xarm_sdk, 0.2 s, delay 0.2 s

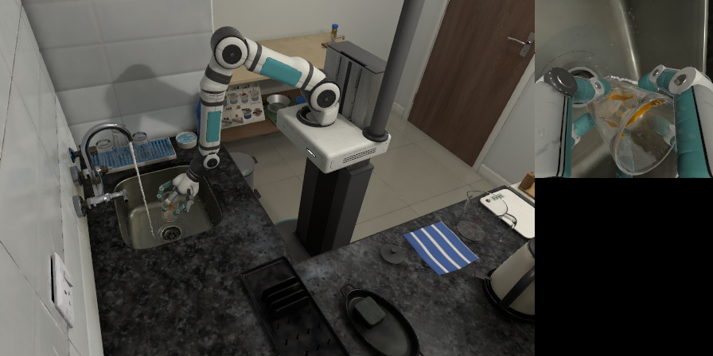R 613 -112 809, 66 -4 -75, 21 -95 24, 59, tips 0 -36 145, 37 -14 145, 22 33 145, -21 29 145, -41 -14 145. Base. Camera 797 886 1804, -39 -64 -66, -87 49 5
arm.set_servo_cartesian([613.1, -112.2, 808.6, 162.5, -37.8, 23.6])
arm.set_gripper_position(315)
arm.move_thumb(0.0, -36.0, 144.6)
arm.move_index(37.3, -13.7, 144.8)
arm.move_middle(21.8, 32.9, 144.9)
arm.move_ring(-21.5, 29.5, 144.7)
arm.move_little(-40.8, -13.6, 144.9)
base.move(0.0, 0.0, 0.0)

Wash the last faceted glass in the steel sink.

arm.set_servo_cartesian([680.8, -131.9, 770.4, 163.5, -40.6, 20.3])
arm.set_gripper_position(234)
arm.move_thumb(0.0, -10.1, 131.6)
arm.move_index(7.2, 11.1, 127.7)
arm.move_middle(14.8, -6.1, 127.9)
arm.move_ring(-5.5, -1.5, 125.7)
arm.move_little(-7.2, -3.6, 129.1)
base.move(-0.1, 0.0, 0.0)
